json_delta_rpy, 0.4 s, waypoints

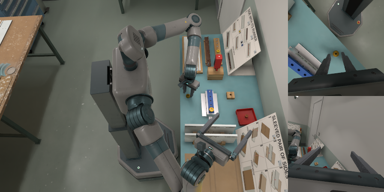R 446 -365 1416, 73 67 -12, 68 -71 17, 128. L 376 110 898, -1 0 -100, -72 69 0, 45. Base. Camera 172 -716 2300, -6 52 -85, 99 -8 -12

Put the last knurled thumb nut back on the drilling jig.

{"right": {"position": {"x": -0.5, "y": -0.2, "z": 0.1}, "rotation": {"roll": -0.1, "pitch": -0.1, "yaw": 0.0}}, "left": {"position": {"x": 0.0, "y": -0.8, "z": -32.1}, "rotation": {"roll": 0.3, "pitch": -0.5, "yaw": 11.4}}, "base": {"forward": 0.1, "left": 0.0, "turn_left": 0.0}}
